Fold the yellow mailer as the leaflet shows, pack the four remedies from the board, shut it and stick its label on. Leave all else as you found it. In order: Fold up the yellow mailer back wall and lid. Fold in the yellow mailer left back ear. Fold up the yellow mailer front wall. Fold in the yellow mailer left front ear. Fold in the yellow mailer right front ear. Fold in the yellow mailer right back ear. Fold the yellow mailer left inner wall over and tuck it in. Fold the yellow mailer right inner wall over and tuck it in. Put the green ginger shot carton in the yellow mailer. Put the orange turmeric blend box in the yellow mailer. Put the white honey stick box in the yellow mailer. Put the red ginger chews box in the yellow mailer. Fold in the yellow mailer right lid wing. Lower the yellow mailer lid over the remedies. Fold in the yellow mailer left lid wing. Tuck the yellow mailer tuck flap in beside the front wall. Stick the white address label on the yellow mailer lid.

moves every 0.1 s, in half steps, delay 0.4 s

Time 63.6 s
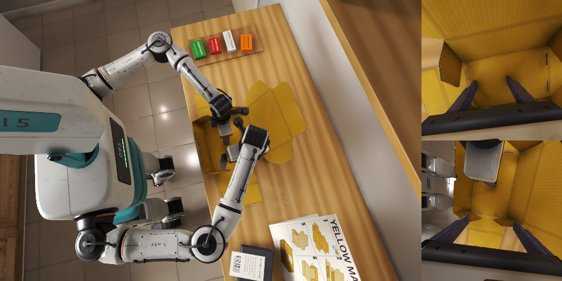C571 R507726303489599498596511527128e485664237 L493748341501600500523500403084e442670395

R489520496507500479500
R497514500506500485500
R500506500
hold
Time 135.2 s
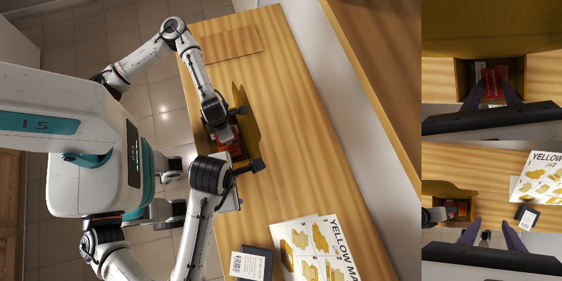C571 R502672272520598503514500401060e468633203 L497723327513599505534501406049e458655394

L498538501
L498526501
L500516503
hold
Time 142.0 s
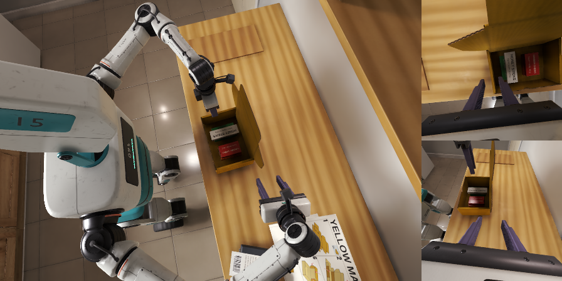C571 R531706283485576564598504517056e478671199 L483720357507600502525500403040e433659415

R503500498
hold
R501502502 L500504500500500500496
R497504510 L502522499500498500500
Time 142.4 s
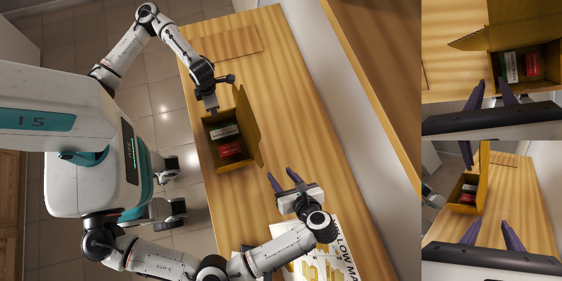C571 R541712290481574565597502526056e486674216 L484721357507600502525500403040e433659415

R494510518498500501500 L502542496
R493512523 L502550496
R493512523498498501500 L500550497498498501500
R495512522 L502550499
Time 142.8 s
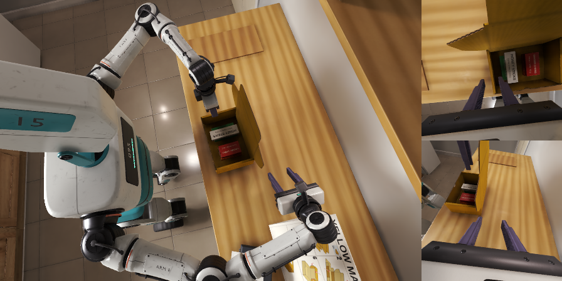C571 R541712290482574565597502525056e485674216 L483721357507600502526500403040e433659415

R493512521500500503500 L500546500
R496506514 L500528500e500504500
L500508500e497496502
hold
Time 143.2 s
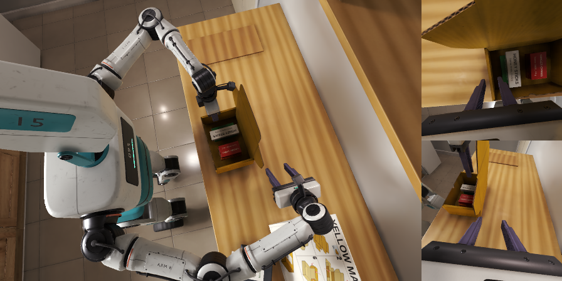C571 R540714295481575564597503526056e486675218 L484731356506600502527500404036e434664415

hold
hold
hold
hold
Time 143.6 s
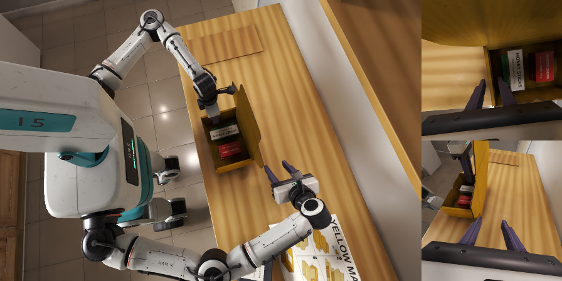C571 R539716298480575564596504526056e486676220 L484737356506600501527500404036e435666416

R500500497
hold
hold
hold
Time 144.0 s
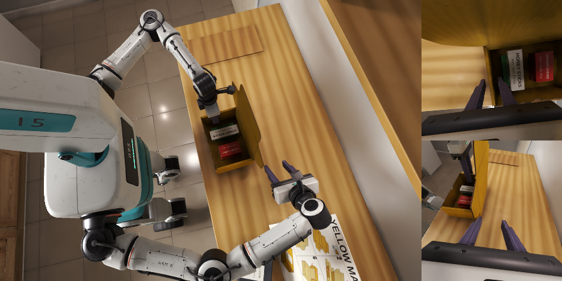C571 R539716297480575564596504526056e486676220 L484737356506600501527500404036e434666416

L500500500500500500464
hold
hold
hold
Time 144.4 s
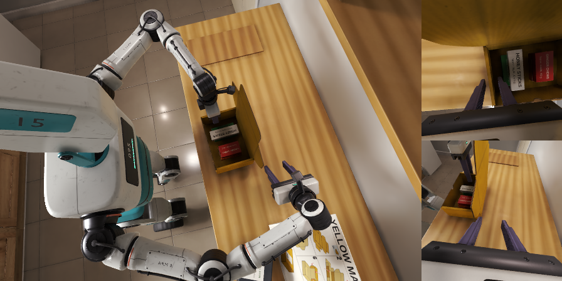C571 R539716297480575564596504526056e486676220 L484737356506600501527500404036e434666416

hold
hold
hold
hold
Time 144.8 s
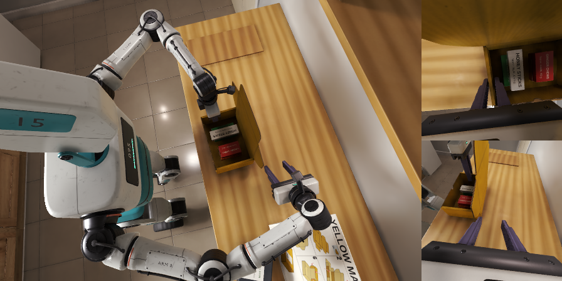C571 R539716297480575564596504526056e486676220 L484737357506600502527500404010e434666416

R490500500e496496485
R469500497e489502460
R455498495e483508447
R450500499e484506451
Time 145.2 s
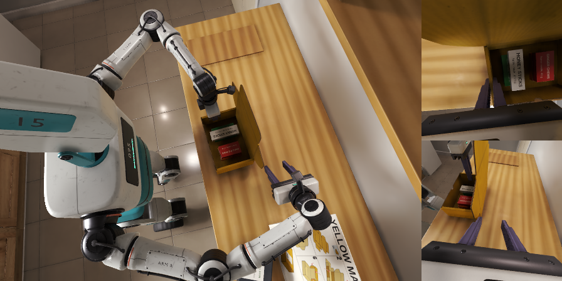C571 R539716297480575564596504526056e486676220 L484737357506600502527500404008e435666416

R449498510501498502500
R448496521
R452498536
R459498548
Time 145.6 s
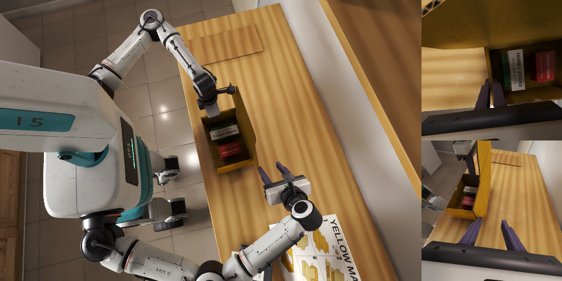C571 R532716296481575564597503526056e484676213 L484737357506600502527500404008e435666416

R470500555
R482500558
R497500554e512492534
R510500551 L500500497499502498500
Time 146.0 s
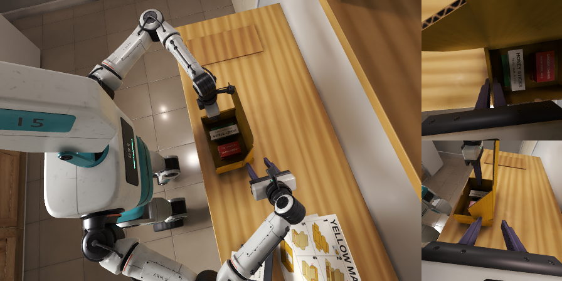C571 R522715302480575563596504526056e482677207 L484737357506600502527500404008e434666416

R514500537
hold
R502500503
hold
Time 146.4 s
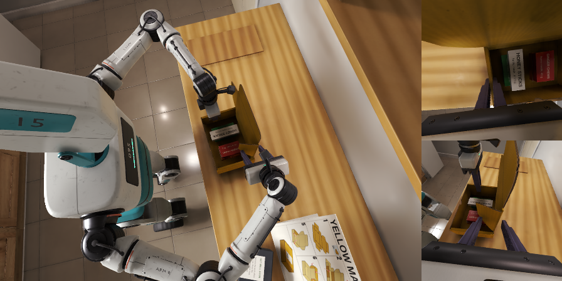C571 R518715312479574564596504527056e484677213 L484737357506600502528500404008e435666415

hold
R501500502500498500460 L500500500499502498540
R502500503500498500460 L500500500500502500540
R504500502500498500460 L500500500502502499540
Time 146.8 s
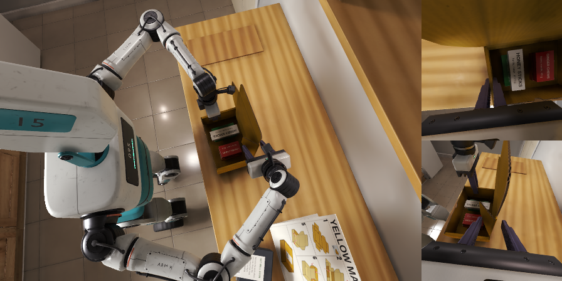C571 R520715317479574564596504527056e486676218 L484737357506600502528500404008e434666416

L500500500500502497540
R500502500 L500500500499502498540
R498502501502500499460 L500500500500500500529
R498500501500500500490
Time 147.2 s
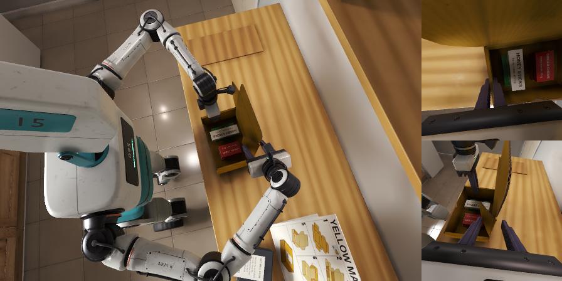C571 R520715317478574563596504528056e486676218 L484737357506600502527500404008e435666415

R500500500500500500492
R500500500500500500493
R500500500500502500494
R500500500500502500494
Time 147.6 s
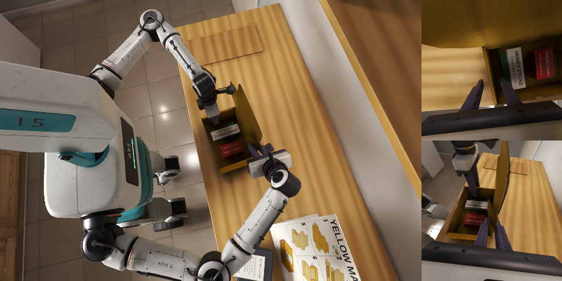C571 R521715317478574564596504528017e486676218 L484737356507600502527500404048e434666416

hold
hold
L502456506499502498500
L503418513498506497500
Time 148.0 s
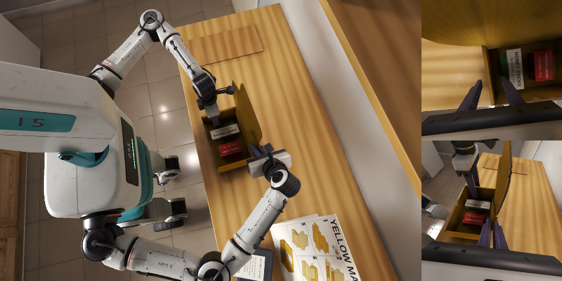C571 R521715317478574564596504528007e486676218 L484737356507600502527500404056e434666416

L509428521495516494500
L513458526494526489500
L517478528492532486500
L518486526492534486500
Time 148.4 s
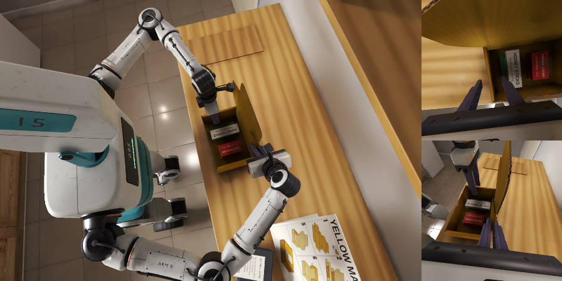C571 R520715317478574564596504528006e486676218 L484731357508600501526499403056e434665416

L517488525492532486500
L517488525492532486500
L516488526492532486500
L516488526492532486500e462506517
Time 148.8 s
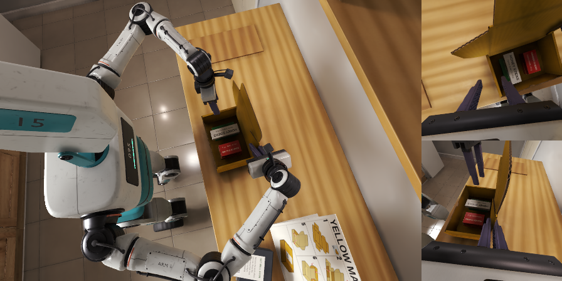C571 R520715317478574564596504528007e486677218 L487722363516599493505492400056e426663421

L516488523492534486500
L516486523492534486500
L514488524492532486500
L514488524492532486500
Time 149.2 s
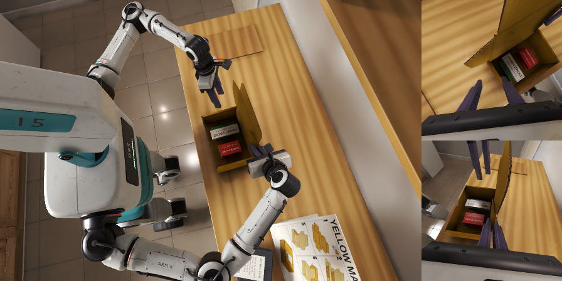C571 R520715317478574564596504528007e486677218 L491719368523596482480486403056e418666426

L514488524492532486500
L514486524493532485500
L513486526493534485500
L513488526492534486500
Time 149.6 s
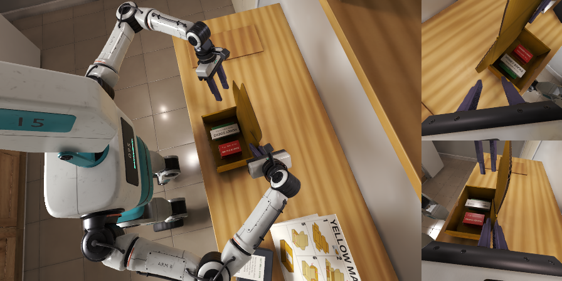C571 R520715317478574564596504528007e486677218 L494716374526592470455484412056e411668428

L514488524492532486500
L513486523492532486500
L512488524492534486500
L514488524493532485500
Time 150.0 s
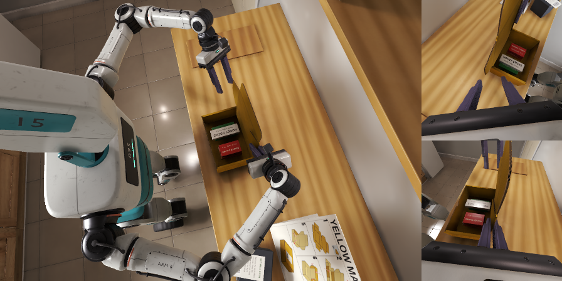C571 R520715317478574564596504528007e486677218 L497713379526586457433485428056e409670429

L519490523493532485500e527500492
L525492521492532486500e540500486
L543504519493528488500e563504476
L559516509494522489500e578508463
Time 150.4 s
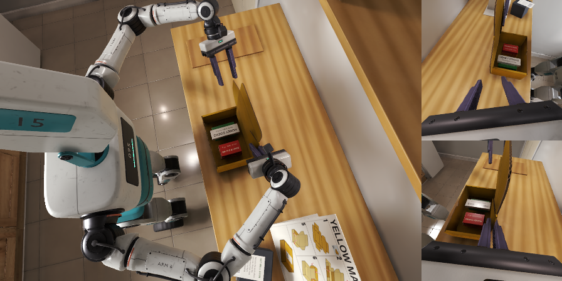C571 R520715317478574564596504528007e486677218 L499711384523581446417487445056e411672429

L559524484498514494500e565504463
L544530462e540508473
L516524456
L488516459
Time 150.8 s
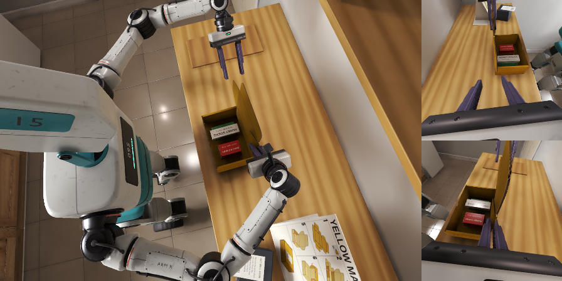C571 R520715317479574564596504528007e486676218 L507710389517575436405494469056e420672425

L468506467
L456500471
L457498465
L464498455
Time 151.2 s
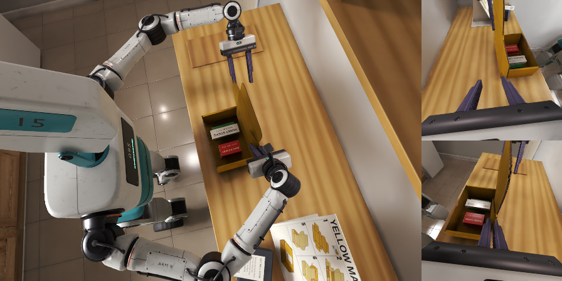C571 R520715317478574564596504528007e486677218 L514715381515574435404495473056e430674419

L478498443
L490498439
L501498443e509496495
L508498453e517492492
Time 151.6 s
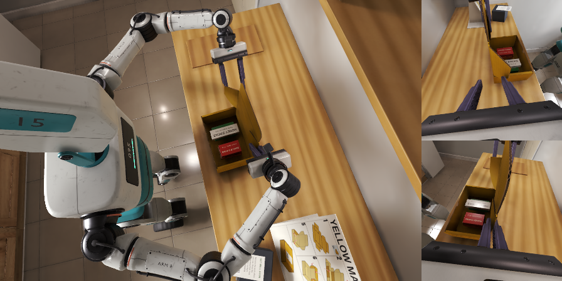C571 R520715317478574564596504529007e486677218 L505716374516574435404496472056e421676424

L509498473
hold
hold
hold
